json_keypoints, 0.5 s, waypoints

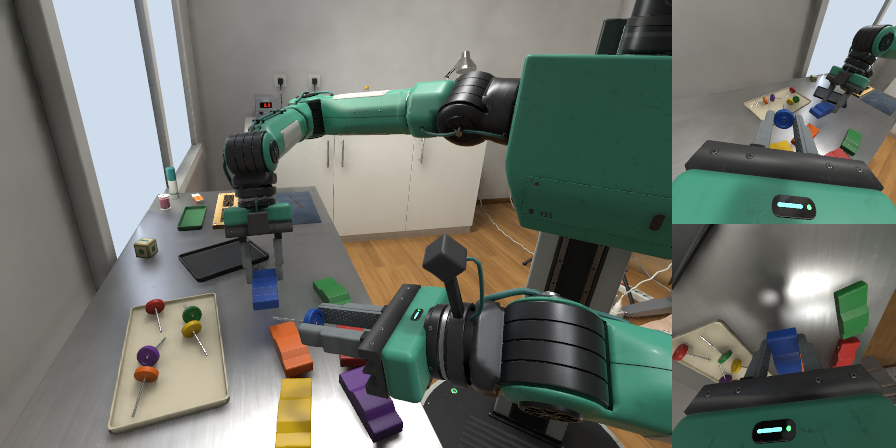R 446 -465 880, 19 24 -95, -69 73 4, 40. L 599 -236 978, 8 -97 -24, -100 -8 0, 29. Camera 861 -51 1238, -77 -49 -41, -55 84 2
{"right": {"points": [423.6, -493.3, 994.4, 467.0, -486.8, 878.7, 425.9, -443.2, 881.3]}, "left": {"points": [588.9, -120.3, 1006.9, 574.4, -238.4, 978.0, 622.8, -234.3, 978.0]}}

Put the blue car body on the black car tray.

{"right": {"points": [511.6, -395.6, 1045.8, 546.1, -388.4, 928.4, 536.7, -340.7, 939.2]}, "left": {"points": [589.7, -119.9, 1006.4, 589.4, -236.8, 977.6, 609.3, -235.1, 977.6]}}
